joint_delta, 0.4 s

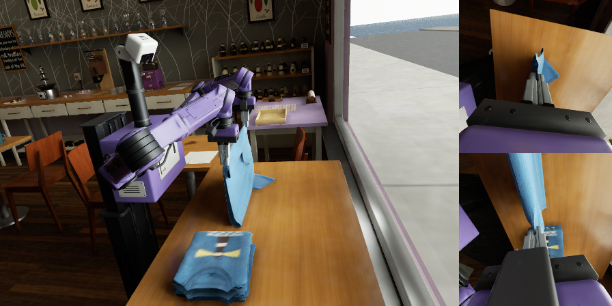R joints 125 42 83 112 -16 -120 22, 386 -113 1051, -7 0 -100, 100 0 -7, 4. L joints 156 70 48 116 -13 -132 0, 386 319 1051, -7 0 -100, 100 1 -7, 4. Torso joints 665. Base. Camera 643 -1049 1444, -23 91 -35, 97 20 -11

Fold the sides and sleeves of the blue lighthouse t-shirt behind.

R485530500583477545520496 L494580507585507454572496 B500500500
